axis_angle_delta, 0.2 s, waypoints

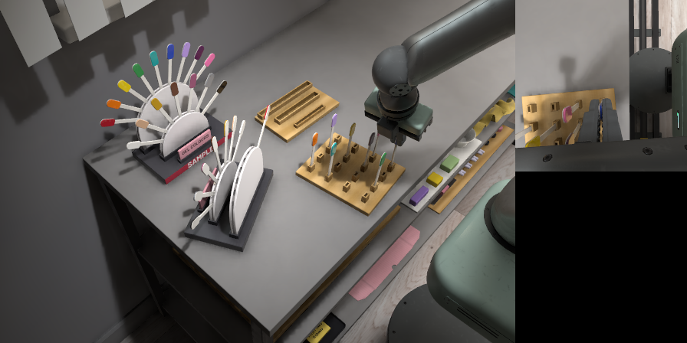R 311 68 107, 2 -34 -94, -100 -8 0, 3. Camera 21 716 793, 48 -44 -76, -71 -70 -4

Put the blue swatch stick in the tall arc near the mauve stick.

position: 0.0 0.0 0.4; rotation: 0.10 -0.03 0.99 0.6; gripper: 0.0
